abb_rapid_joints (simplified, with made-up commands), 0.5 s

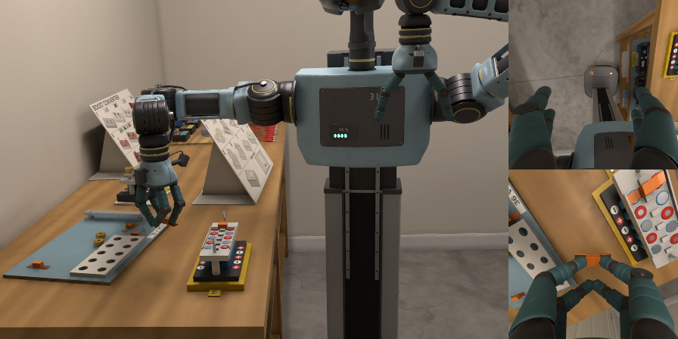R joints 64 90 -59 114 -89 94 140, 389 -417 981, 0 -1 -100, 44 90 -1, 14, tips 19 -15 130, 19 15 131, -19 5 127, -19 -6 128. L joints 136 40 -92 115 -46 99 -11, 308 101 1187, 0 0 -100, 0 -100 0, 112, tips 19 66 131, 19 -66 131, -19 -66 131, -19 66 131. Torso joints 687. Base. Camera 1398 17 1390, -94 -21 -28, -20 98 -5
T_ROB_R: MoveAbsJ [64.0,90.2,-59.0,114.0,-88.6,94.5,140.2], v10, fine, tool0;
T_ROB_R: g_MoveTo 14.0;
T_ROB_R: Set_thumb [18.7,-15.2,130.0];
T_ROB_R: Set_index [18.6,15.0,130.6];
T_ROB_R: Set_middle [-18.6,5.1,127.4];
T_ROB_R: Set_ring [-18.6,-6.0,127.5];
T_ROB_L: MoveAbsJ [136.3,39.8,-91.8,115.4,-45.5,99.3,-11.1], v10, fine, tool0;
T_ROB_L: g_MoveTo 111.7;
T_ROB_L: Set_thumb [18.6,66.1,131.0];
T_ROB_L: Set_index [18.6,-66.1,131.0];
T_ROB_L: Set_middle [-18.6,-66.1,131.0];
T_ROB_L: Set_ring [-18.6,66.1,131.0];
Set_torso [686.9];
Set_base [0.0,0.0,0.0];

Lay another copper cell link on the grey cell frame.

T_ROB_R: MoveAbsJ [65.8,80.7,-62.8,129.8,-91.1,94.8,132.1], v300, fine, tool0;
T_ROB_R: g_MoveTo 0.1;
T_ROB_R: Set_thumb [18.7,-0.5,124.2];
T_ROB_R: Set_index [18.6,-7.5,120.1];
T_ROB_R: Set_middle [-18.6,-7.3,120.5];
T_ROB_R: Set_ring [-18.6,6.8,121.0];
T_ROB_L: MoveAbsJ [136.4,39.7,-91.7,115.4,-45.5,99.3,-11.1], v10, fine, tool0;
Set_base [-0.1,-0.1,0.0];
